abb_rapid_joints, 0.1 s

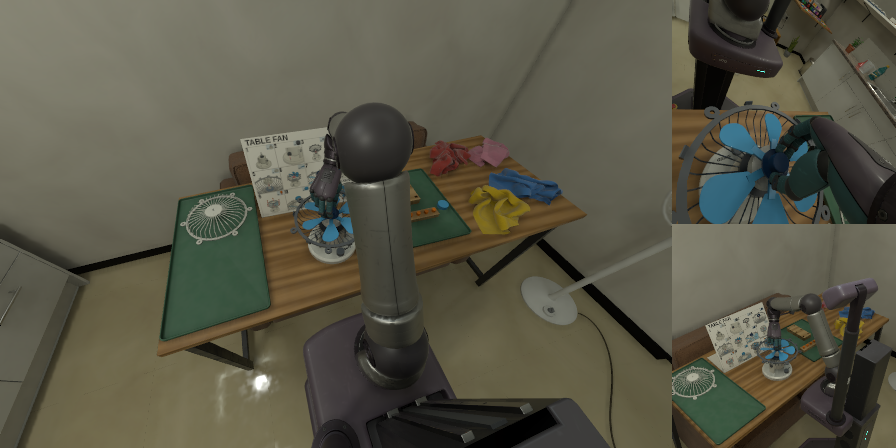R joints -3 31 -14 84 25 98 -153, 458 8 188, -1 0 -100, -75 66 0, 26, tips 15 24 124, 24 66 125, 6 65 125, -10 40 66, -22 39 59. Torso joints 628. Base. Camera 14 132 707, 59 -18 -79, -30 -95 0
MoveAbsJ [-3.3,31.5,-13.9,84.4,25.1,98.3,-153.2], vmax, fine, tool0;
g_MoveTo 26.2;
Set_thumb [15.0,24.2,124.4];
Set_index [23.7,66.0,125.2];
Set_middle [6.3,64.8,125.2];
Set_ring [-9.8,39.9,65.7];
Set_little [-21.6,39.4,59.1];
Set_torso [628.4];
Set_base [0.0,0.0,0.0];

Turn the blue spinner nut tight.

MoveAbsJ [-2.7,27.3,-18.5,91.5,36.0,89.5,-138.2], vmax, fine, tool0;
g_MoveTo 22.3;
Set_thumb [15.5,27.9,123.9];
Set_index [23.5,64.0,125.1];
Set_middle [6.3,61.1,125.1];
Set_ring [-10.0,40.4,65.4];
Set_little [-20.9,39.5,59.3];
Set_base [0.0,-0.1,0.0];
